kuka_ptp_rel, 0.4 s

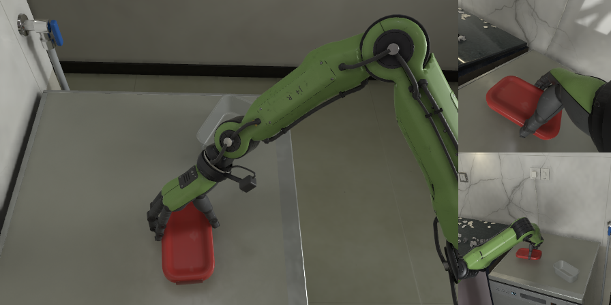R joints -33 133 105 13 136, 534 -297 58, -4 27 -96, 98 21 2, 96, tips 15 -10 124, 21 102 125, 4 100 125, -13 98 121. Torso joints 544. Camera 485 77 868, -4 -56 -83, -100 1 4

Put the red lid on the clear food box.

PTP_REL {A1 -0.03, A2 0.05, A3 0.11, A4 -0.13, A5 0.03}
GRIP(81.0)
SET_torso({t1 6.0})
